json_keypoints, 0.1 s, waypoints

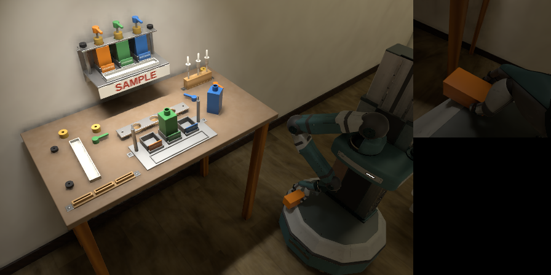R 137 -172 289, 32 -5 -95, -14 -99 0, 48, tips 15 16 124, 21 79 125, 4 79 125. Base. Camera 1219 369 1720, -46 -58 -67, -79 61 2
{"arm": {"points": [98.5, -166.6, 402.1, 142.0, -138.9, 288.6, 132.2, -205.7, 288.6], "thumb": [15.2, 16.5, 124.3], "index": [20.6, 78.6, 125.3], "middle": [3.7, 79.3, 125.1]}, "base": [0.0, 0.0, 0.000]}

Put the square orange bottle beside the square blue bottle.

{"arm": {"points": [98.6, -166.5, 422.1, 140.9, -146.0, 308.6, 133.2, -198.5, 308.6], "thumb": [18.5, 56.2, 111.1], "index": [20.0, 50.7, 118.3], "middle": [4.3, 63.5, 121.1]}}
